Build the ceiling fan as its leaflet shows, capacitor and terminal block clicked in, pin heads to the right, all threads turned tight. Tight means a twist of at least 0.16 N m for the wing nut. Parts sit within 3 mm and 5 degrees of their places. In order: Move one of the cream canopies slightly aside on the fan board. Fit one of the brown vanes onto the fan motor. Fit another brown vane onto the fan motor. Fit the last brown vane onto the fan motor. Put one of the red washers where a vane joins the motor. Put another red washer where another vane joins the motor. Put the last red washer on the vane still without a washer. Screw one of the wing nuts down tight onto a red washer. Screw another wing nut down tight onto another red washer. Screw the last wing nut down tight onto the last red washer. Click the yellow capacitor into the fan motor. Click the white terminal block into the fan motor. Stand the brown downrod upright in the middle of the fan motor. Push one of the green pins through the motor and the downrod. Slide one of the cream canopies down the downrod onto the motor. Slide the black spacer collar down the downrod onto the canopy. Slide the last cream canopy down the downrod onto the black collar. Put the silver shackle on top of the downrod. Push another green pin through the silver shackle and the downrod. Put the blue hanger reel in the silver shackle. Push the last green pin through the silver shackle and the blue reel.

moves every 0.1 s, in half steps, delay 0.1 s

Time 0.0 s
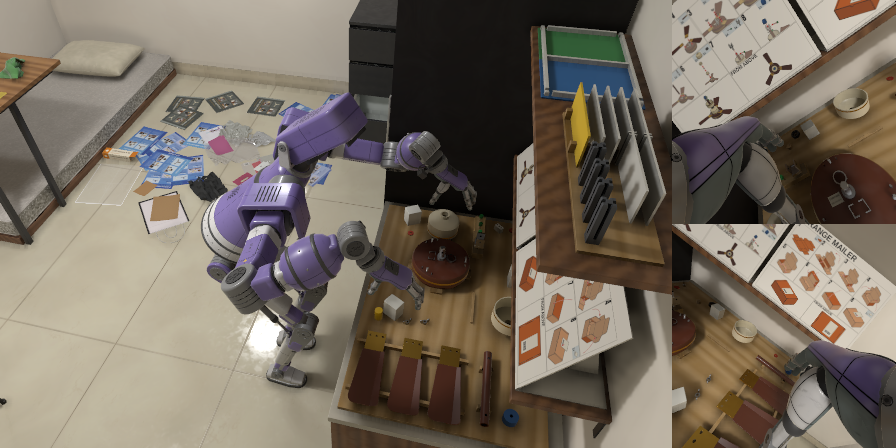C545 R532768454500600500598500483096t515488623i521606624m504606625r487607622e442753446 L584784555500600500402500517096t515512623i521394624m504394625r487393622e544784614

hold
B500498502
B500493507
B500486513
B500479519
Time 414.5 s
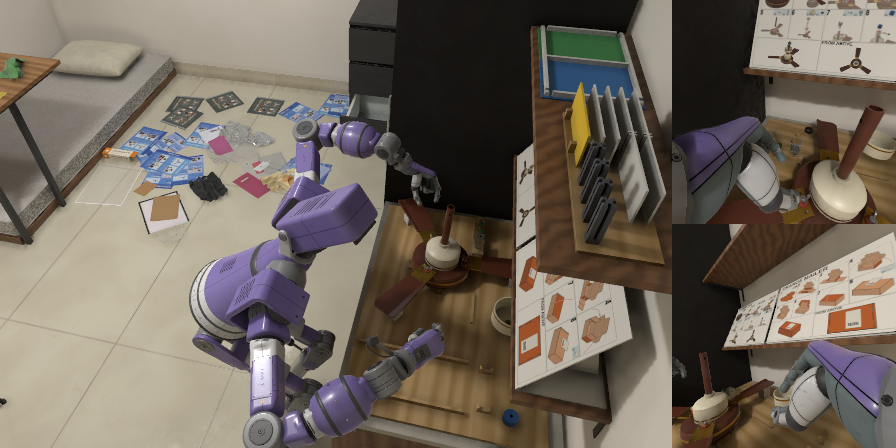C545 R554792444520557579590456509011t515528624i515565625m507544574r490540566e458799376 L569797572516582445404499471026t515482624i515424625m506456574r490459566e470770623

R500538500e503548499 L500538500e495524493
R499542502e503548499 L500540500e495526493
R500540500e503548499 L500540500e495526493
R500538500e504548497 L500538500e496528491
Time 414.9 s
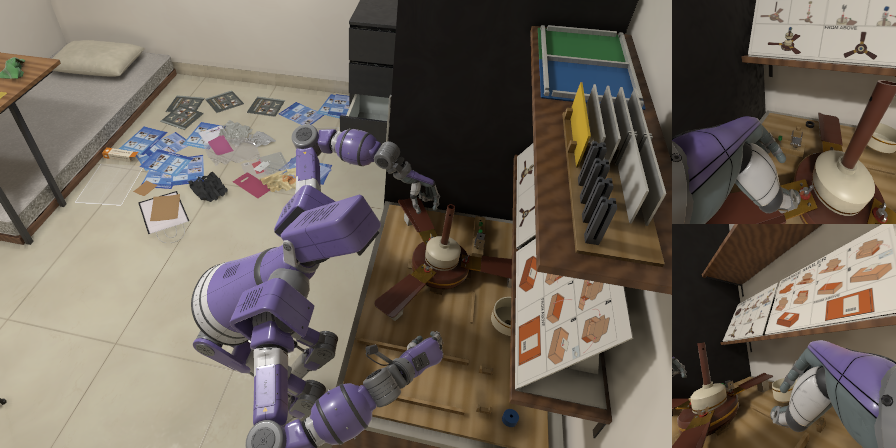C545 R554801444520558579590456509011t515528624i515565625m507544574r490540566e458809376 L569806572516582445404499471026t515482624i515424625m506456574r490459566e469775622

R500540500e505552498 L500540500e496530491
R500540500e505554498 L500540500e496532491
R500540500e505558498 L500540500e494532490
R499532502e509558500 L499532502e494534490
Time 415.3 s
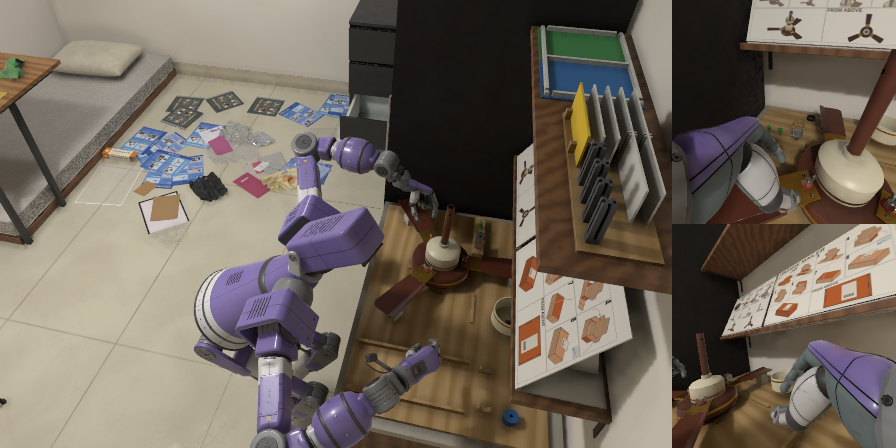C545 R554810443520558579590456509011t515528624i515565625m507544574r490540566e459820375 L569815572516582445404499471026t515482624i515424625m506456574r490459566e468781620

R497520501e512552500 L497522501e493530492
Re508536502 L497508501499500497500e493514492
hold
R499500502
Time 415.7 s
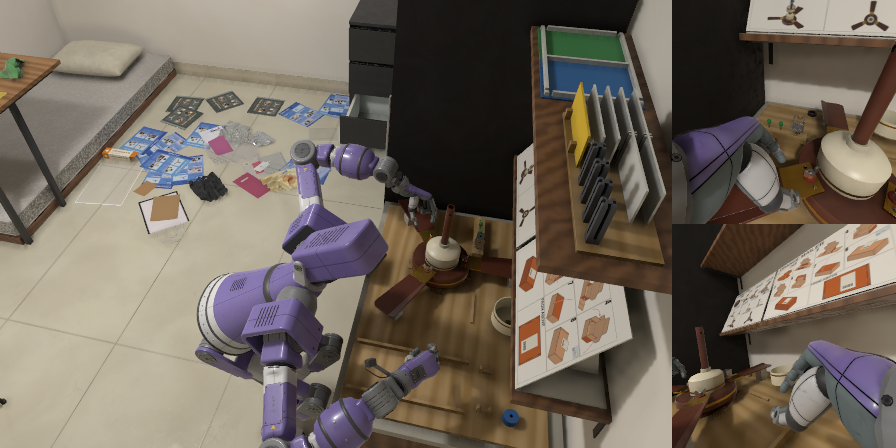C545 R554814443520557579590456509011t515528624i515565625m507544574r490540566e461831375 L569820572517582445404500471026t515482624i515424625m506456574r490459566e466787618

hold
hold
L522500494t500502500i500499500
L545500488t500505500i500495500
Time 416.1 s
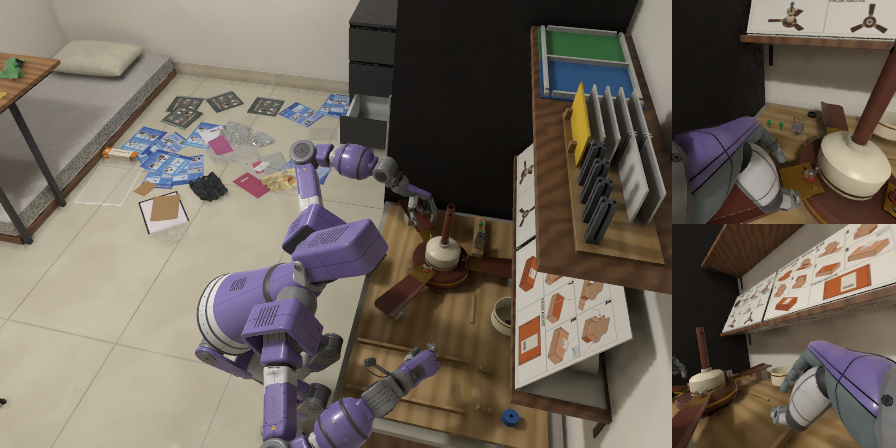C545 R554814444520558579589456509011t515528624i515565625m507544574r490540566e461831375 L568820572517581445404500471026t515482624i515424625m506456574r490459566e466786618

L573496483503500499500
L588488477504498497500i500497500
L580482478
L567480482501498498500
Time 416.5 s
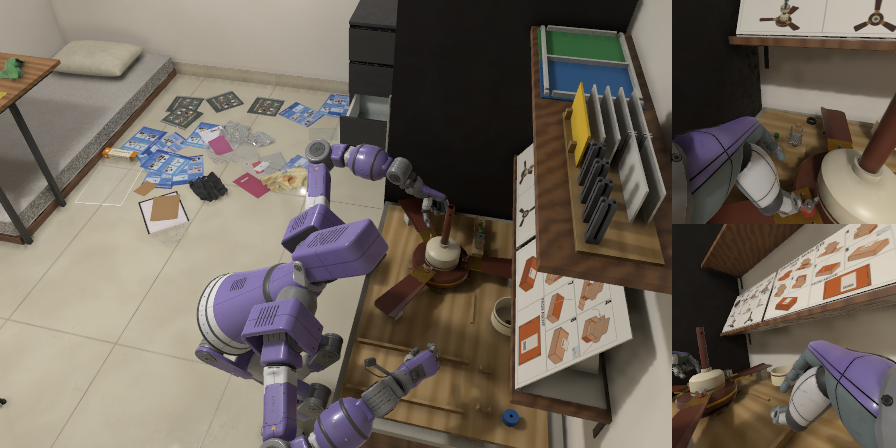C545 R554814444520558579590456509011t515528624i515565625m507544574r490540566e461831375 L582818569517582446404501471033t514486624i515420625m506456574r490459566e483788620

R500500500501500498500 L558480486e566512492
L555482487e551480482
L553484486503500499500e541456475
L565490481
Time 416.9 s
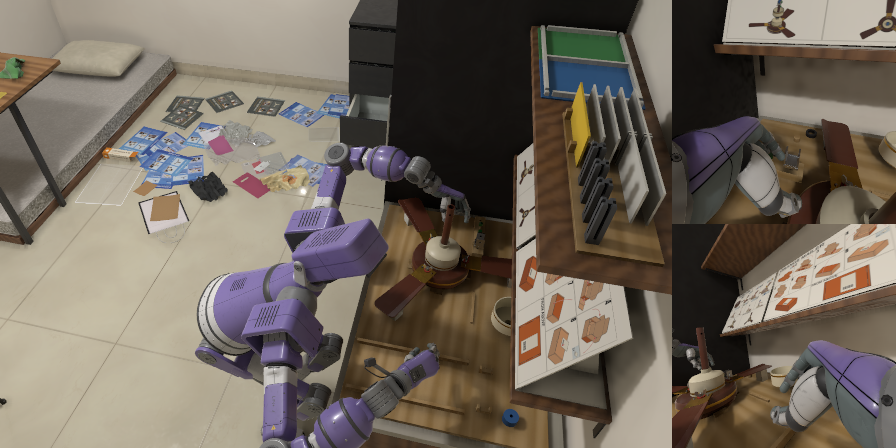C545 R554814444521557579589456509011t515528624i515565625m507544574r490540566e461831375 L596814566518583446405501470033t514486624i515420625m506456574r490459566e498790619

L579500477503500499500
L592516473504500500500
L602530471504500500500
L602544471504500502500
